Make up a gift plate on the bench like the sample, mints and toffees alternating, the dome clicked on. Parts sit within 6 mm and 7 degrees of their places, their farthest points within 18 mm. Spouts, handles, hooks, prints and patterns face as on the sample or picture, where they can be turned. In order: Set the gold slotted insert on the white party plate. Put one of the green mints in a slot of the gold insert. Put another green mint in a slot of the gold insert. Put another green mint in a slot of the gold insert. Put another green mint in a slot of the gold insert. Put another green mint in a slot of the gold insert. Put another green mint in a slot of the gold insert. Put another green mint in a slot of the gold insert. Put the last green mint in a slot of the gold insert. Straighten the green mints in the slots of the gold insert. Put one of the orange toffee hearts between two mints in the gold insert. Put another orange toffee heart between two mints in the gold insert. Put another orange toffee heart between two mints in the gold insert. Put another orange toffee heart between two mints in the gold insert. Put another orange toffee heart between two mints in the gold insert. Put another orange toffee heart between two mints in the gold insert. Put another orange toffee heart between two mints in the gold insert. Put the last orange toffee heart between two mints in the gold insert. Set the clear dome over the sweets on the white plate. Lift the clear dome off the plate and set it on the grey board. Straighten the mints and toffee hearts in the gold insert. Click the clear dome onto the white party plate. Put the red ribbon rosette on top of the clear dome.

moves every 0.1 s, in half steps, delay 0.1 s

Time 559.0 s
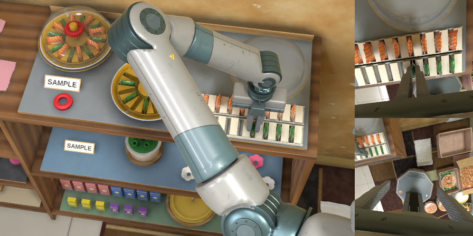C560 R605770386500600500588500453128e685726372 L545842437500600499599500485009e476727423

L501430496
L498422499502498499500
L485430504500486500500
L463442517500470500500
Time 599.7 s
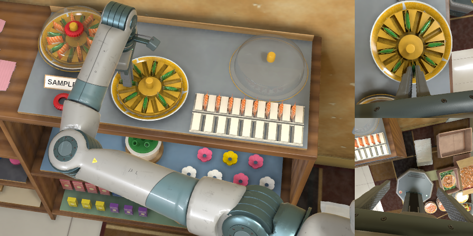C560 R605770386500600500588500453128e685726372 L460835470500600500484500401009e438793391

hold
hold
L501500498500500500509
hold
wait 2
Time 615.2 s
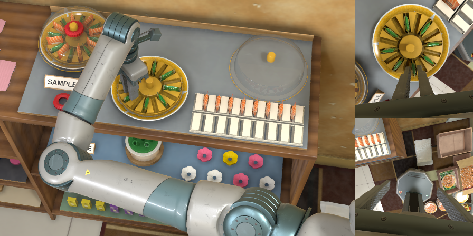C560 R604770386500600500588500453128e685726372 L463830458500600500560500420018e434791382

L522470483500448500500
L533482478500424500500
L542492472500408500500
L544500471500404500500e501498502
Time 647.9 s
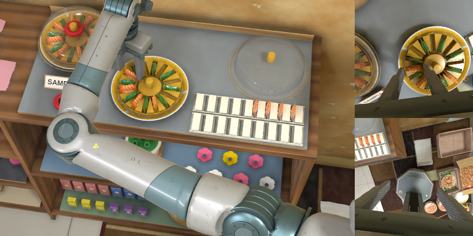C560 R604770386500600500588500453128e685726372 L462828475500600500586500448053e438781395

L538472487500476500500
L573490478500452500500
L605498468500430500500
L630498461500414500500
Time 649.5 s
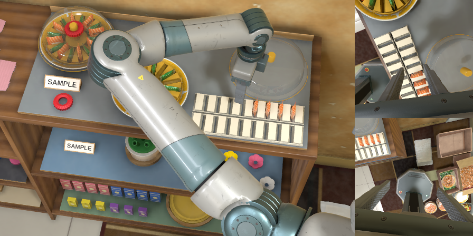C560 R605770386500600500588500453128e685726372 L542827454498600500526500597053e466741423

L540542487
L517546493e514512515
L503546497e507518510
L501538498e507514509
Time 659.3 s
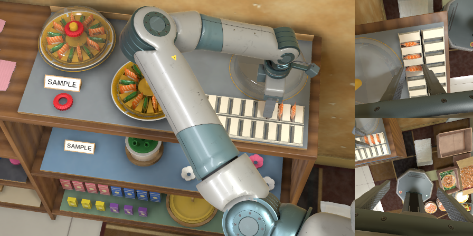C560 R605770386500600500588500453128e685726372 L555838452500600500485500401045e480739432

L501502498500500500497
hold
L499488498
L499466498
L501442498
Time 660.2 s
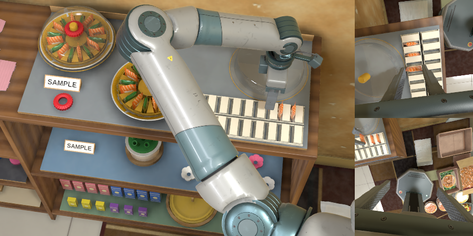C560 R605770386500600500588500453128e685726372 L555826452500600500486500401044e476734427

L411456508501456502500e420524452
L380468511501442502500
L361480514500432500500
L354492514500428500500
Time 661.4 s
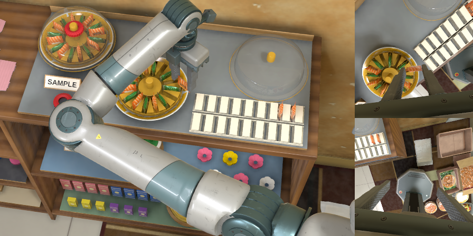C560 R604770386500600500588500453128e685726372 L494819459502600500580499440044e439781397

hold
L487504499
hold
hold
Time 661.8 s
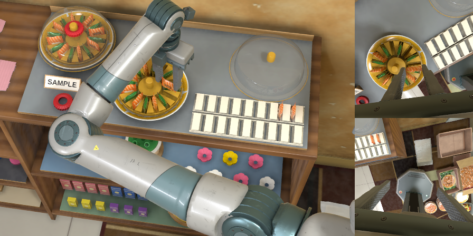C560 R605770386500600500588500453128e685726372 L488821459500600500586500448044e439784396

hold
L501524498
L501548496
L501558496
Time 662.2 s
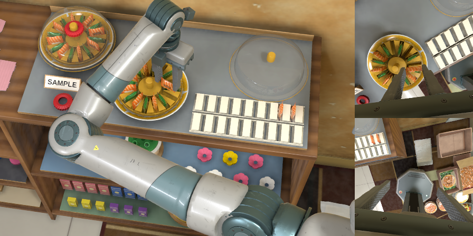C560 R605770386500600500588500453128e685726372 L488822459500600500586500448044e439785396

L499550498
L499534498
L501522498
hold
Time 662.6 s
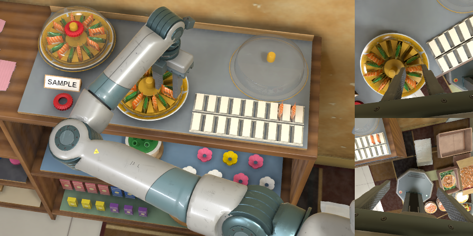C560 R604770386500600500588500453128e685726372 L488830459500600500585500448044e439788394

L501506498
hold
L499502498500500500509
hold
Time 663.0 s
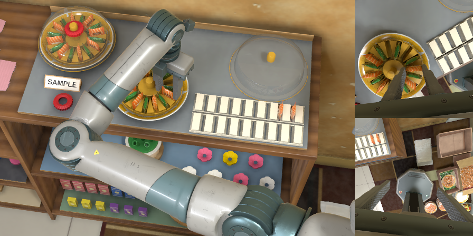C560 R605770386500600500588500453128e685726372 L488831459500600500585500448044e439788394

hold
hold
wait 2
L501474496
L503452497
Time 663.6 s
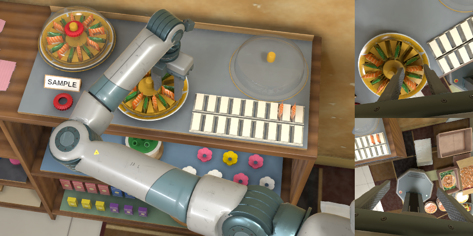C560 R605770386500600500588500453128e685726372 L488831459500600500585500448053e439788394

L517452495502508499500
L540470493500518500500
L582490488500536500500
L620498483500552500500
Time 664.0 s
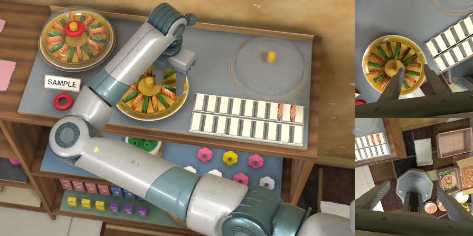C560 R605770386500600500588500453128e685726372 L491825459500600500582500443053e440782397

L649500477500564500500
L663500475499570498500e562328572
L667500474499574498500e587334582
L671502473499574498500e607354586
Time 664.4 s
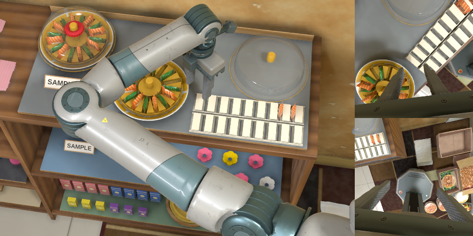C560 R605770386500600500588500453128e685726372 L515824456499600500558501418053e448755409

L672502475499576498500
L673502474499576496500
L670510475499574496500
L661518476499570496500e641442575
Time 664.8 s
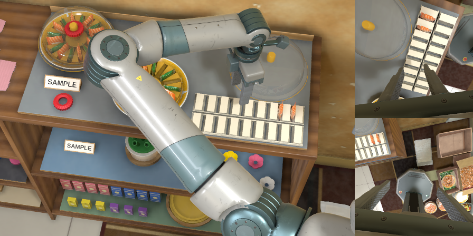C560 R605770386500600500588500453128e685726372 L542825453498600500518500402053e470735423

L630528480499556496500e617470561
L593534484499540496500e585490545
L551540490501522496500e549504528
L525544493501510498500e526514520
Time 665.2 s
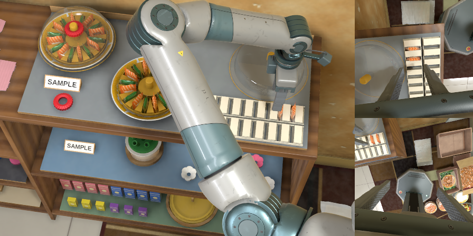C560 R605770386500600500588500453128e685726372 L562829451499600500488499401053e487731432

L509544495
L503542497
L502532499
L501524498
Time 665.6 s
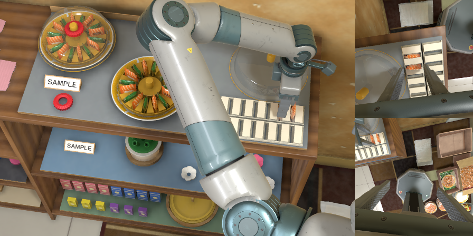C560 R604770386500600500588500453128e685726372 L564836450500600500485500401053e489734435

hold
hold
hold
hold
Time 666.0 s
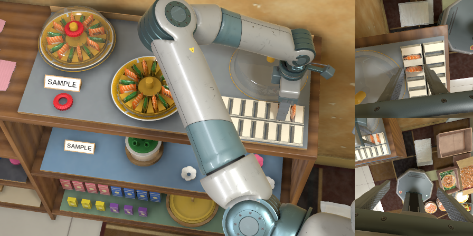C560 R605770386500600500588500453128e685726372 L564838450500600500485500401053e490734435

L499502498500500500497
hold
L499500498500500500497
L501500498
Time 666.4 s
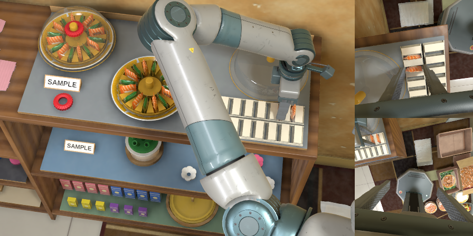C560 R605770386500600500588500453128e685726372 L564838450500600500485500401047e490735435

L501500498500500500497
hold
L501500498500500500497
hold
L501488498
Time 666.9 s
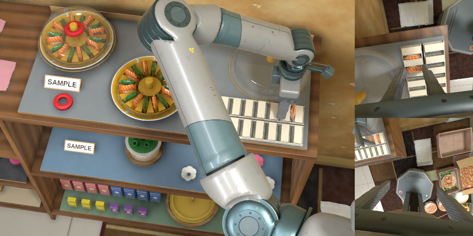C560 R605770386500600500588500453128e685726372 L564838450500600500485500401044e490735435

L499466498
L499442498
L499426496
L491424498500494500500
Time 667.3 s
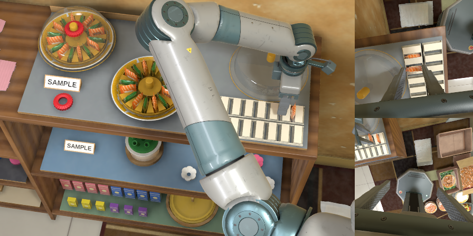C560 R605770386500600500588500453128e685726372 L564832450500600500485500401044e489732434

L476434505500482500500
L444446514500458500500
L403456525500426500500e412512452
L369468537500402500500e388532440
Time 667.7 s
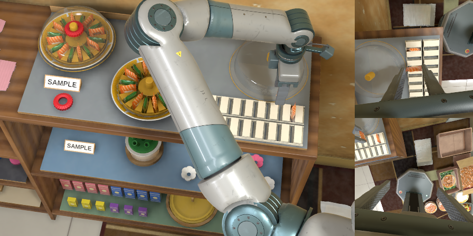C560 R605770386500600500588500453128e685726372 L557820453501600500505500400044e479729427

L347482541500386500500e380552436
L340494543501380502500e386564434
L338500543501376502500e394574434
L338502543499376502500e406584437
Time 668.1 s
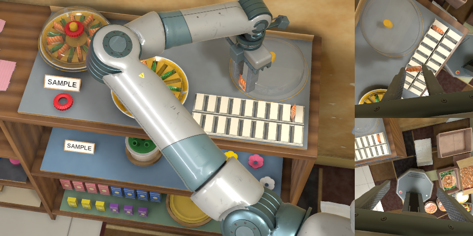C560 R604770386500600500588500453128e685726372 L531818460501600500566499425044e458740415

L336502544499376502500e417594440
L336504544499378502500e429602445
L340510543499380502500e443606454
L361514537499394504500e462594467
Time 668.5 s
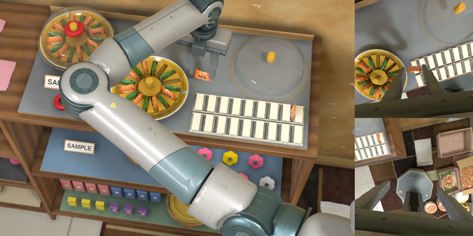C560 R605770386500600500588500453128e685726372 L507818466502600500597498477044e447753407

L394518528499418504500e478570479
L432516515501448504500
L465508508501474504500
hold
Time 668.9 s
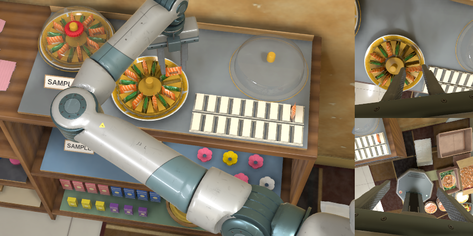C560 R605770386500600500588500453128e685726372 L490821471501600500597499523044e442769402

hold
hold
L499524498
L499548498
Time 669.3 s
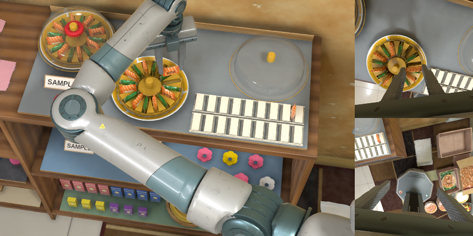C560 R605770386500600500588500453128e685726372 L489821471500600500597500524044e442769402

L499558496
L501550496
L501532496
L501520498
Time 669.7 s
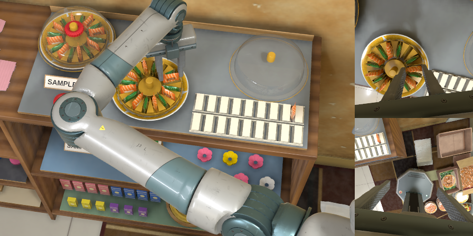C560 R604770386500600500588500453128e685726372 L489830471500600500597500524044e441772401

L501512498
hold
hold
L501502498500500500509
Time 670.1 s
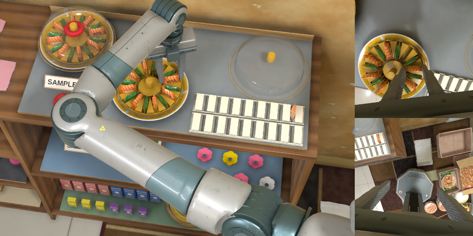C560 R605770386500600500588500453128e685726372 L489831471500600500597500524044e441772401

hold
hold
hold
L499498496
hold
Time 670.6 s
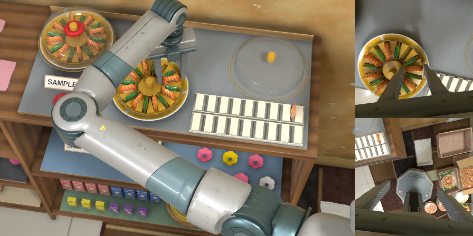C560 R605770386500600500588500453128e685726372 L489832471500600500597500524053e441772401

hold
hold
L501474498
L503452497500502500500
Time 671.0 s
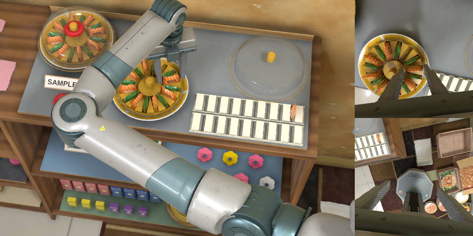C560 R605770386500600500588500453128e685726372 L489831471500600500597500524053e441773401

L517452493502510499500
L536472486500524500500
L574492475500548500500
L609498467501574502500
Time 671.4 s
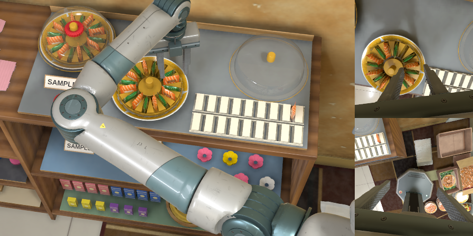C560 R605770386500600500588500453128e685726372 L493825470500600500599500516053e442769402

L636500460500592500500
L650500456500600500500
L653502453499604498500
L655502454499604498500e593404565
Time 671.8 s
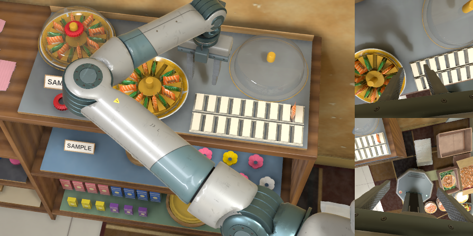C560 R605770386500600500588500453128e685726372 L517824464499600500591501459053e452747411

L657502454499606498500e602420569
L657502454499606498500
L659502453499606498500
L657502454499606498500
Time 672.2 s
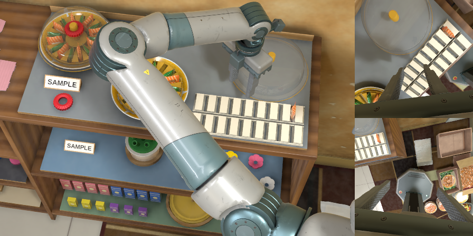C560 R605770386500600500588500453128e685726372 L543825457499600500552501415053e470733422

L655510454499604498500
L646518457499598498500
L619528465499578498500e605492549
L584534474499556496500
